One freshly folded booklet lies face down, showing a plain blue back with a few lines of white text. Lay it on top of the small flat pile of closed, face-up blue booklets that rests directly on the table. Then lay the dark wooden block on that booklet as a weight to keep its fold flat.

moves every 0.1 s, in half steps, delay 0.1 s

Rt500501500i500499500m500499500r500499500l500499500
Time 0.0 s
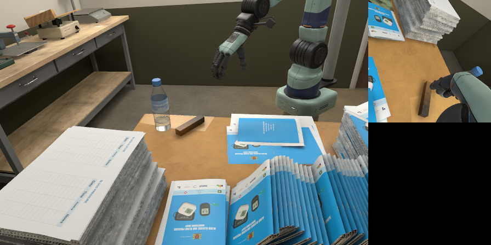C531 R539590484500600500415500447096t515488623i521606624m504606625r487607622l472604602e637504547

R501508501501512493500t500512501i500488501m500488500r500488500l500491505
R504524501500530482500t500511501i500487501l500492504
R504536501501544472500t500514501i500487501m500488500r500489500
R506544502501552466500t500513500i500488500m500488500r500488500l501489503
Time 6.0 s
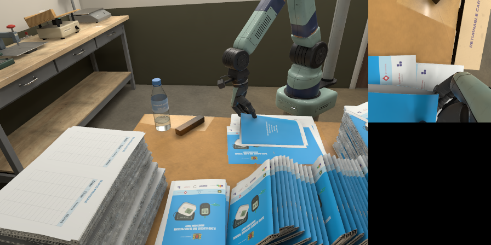C531 R556634477557570457457570557011t515531625i521557626m504558626r488557622l472563610e599512523

Rt500505500i500492499m500494500r500494500l500494500
Rt500506500i499492498m500494500r500494500l500494500
Rt500506500i499493498m500494500r500494500l500494500
Rt500507500m500494500l500494500
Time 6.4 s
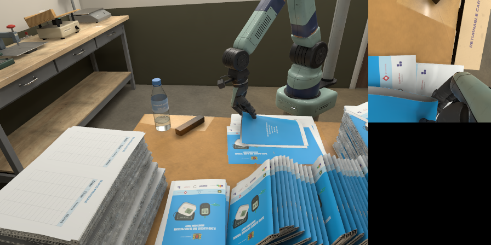C531 R556634477557570457457570557001t515535625i521550626m504551626r487550622l472556610e599512523

Rt500508499m500495499l500494500
Rt501512497i500495498m500496498l500495500
Rt502525491i499487495m501492496
Rt504536483i498481491m501489494
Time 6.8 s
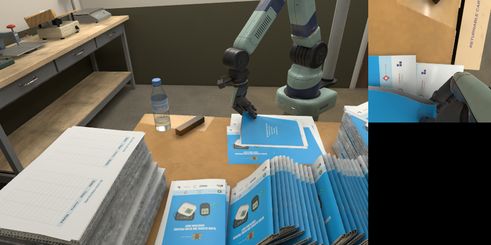C531 R556634477557570457457570557000t515536626i522550626m504550627r487547622l472549610e599512523

Rt504539480i496479490m501488493
R500494500499502499500t504539480m502487493
R495472503487506494500
R490446505474514487500t503538481
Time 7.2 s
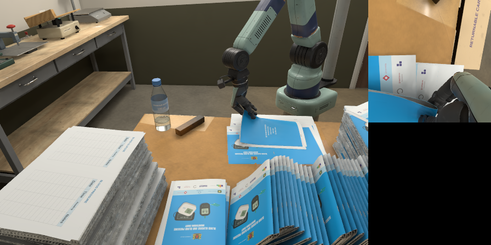C531 R556633477557569455458571556000t517538625i522550626m505551627r487547622l472549610e599512524

R483422504465520485500
R483410495462524485500
R480406490461526487500
R479406487462528488500
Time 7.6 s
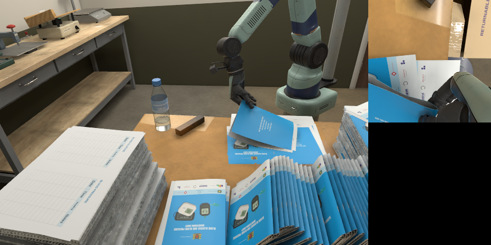C531 R554618476555552435471585544000t517538625i522550626m505551627r487547622l472549610e603509532

R477408487464530489500
R477412487465532491500
R471420488470536495500
R467426486473538497500
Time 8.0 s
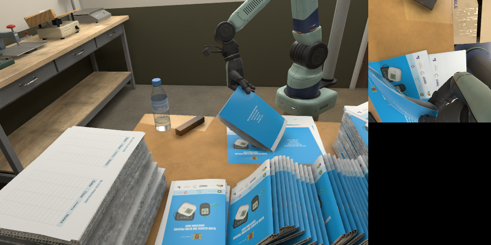C531 R549602473543535417483594530000t517538625i522550626m505551627r487547622l472549610e609507537

R464432484477540501500
R462434482479542503500
R462434482478544504500
R465438482479542503500
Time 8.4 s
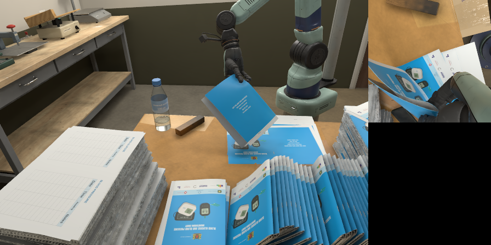C531 R542590469521524405488597521000t517538625i522550626m505551627r487547622l472549610e616505540

R474456487485530502500
hold
hold
hold
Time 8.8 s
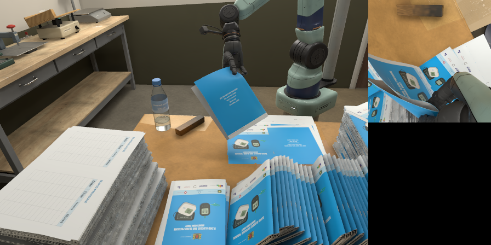C531 R538584468508517402490598516000t517538625i522550626m505551627r487547622l472549610e620504541

hold
hold
hold
hold
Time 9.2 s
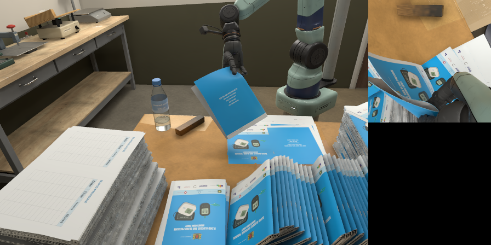C531 R538585468508517402490598516000t517538625i522550626m505551627r487547622l472549610e620504541

hold
hold
hold
R490498475500516500500
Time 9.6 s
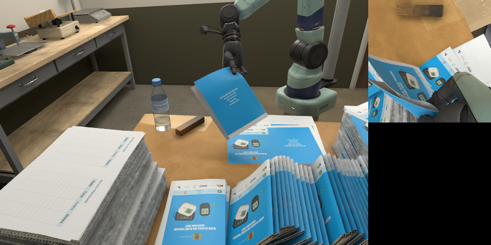C531 R538585468508517402490598516000t517538625i522550626m505551627r487547622l472549610e620504541

R477498450500532500500
R472496429500544500500
R466496427500548500500
R467498425501548501500
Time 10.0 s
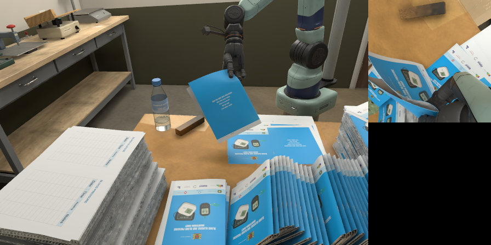C531 R533584458487518402494598518000t517538625i522550626m505551628r487547622l472549610e621504540

R467498425500548503500
R467498425500548503500
R466496424499550501500
R465496421500548500500
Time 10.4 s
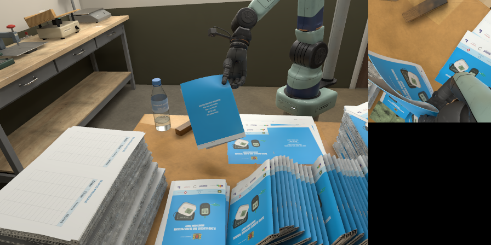C531 R526584446460518410498598520000t517538625i522550626m505551628r487547622l472549610e618505536

R465496419499546501500
R469496408500540503500
R470498398499532501500e496524395
R475500384499520501500e500534380
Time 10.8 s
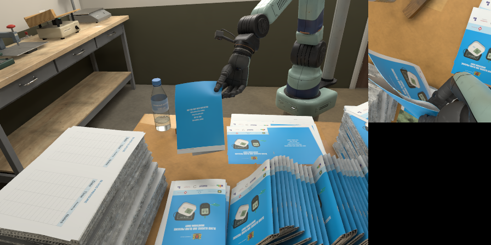C531 R519583431440518422502598520000t517539625i522550626m505551628r487547622l472549610e616508522

R475500374e502544371
R479502364e505554368
R479502361e506566366
R479504361500500500500e506578366
